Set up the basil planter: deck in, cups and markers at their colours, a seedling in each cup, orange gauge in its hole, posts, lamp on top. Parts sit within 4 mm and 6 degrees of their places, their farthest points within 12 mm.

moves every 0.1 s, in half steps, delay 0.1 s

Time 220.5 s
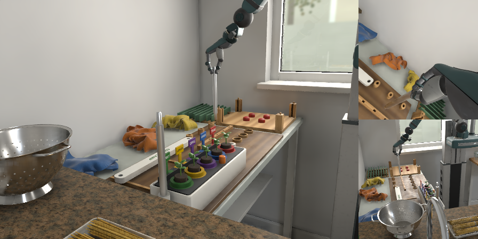C515 R536528559498600502416498554004t515539624i521557626m505557625e616414511

R505484388500480500500
R503484389500480500500
R502486387500480500500
R504486386501478502500
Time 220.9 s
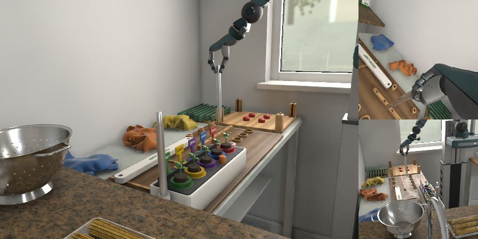C515 R537524536497600503409496541004t515539624i521557626m505557625e620407501

R504484386501478502500
R504484386501476502500
R505484388500476500500
R504486391500478500500
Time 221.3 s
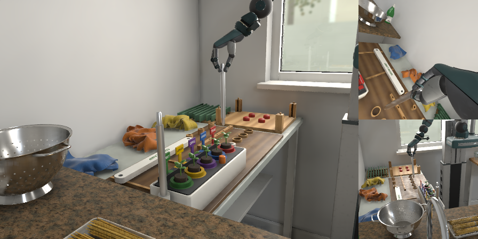C515 R538521516495600503404495528004t515539624i521557626m505557625e624403491

R503486398499478503500
R503490420499482503500
R501492444500488500500
R500496469t503510497i499492497
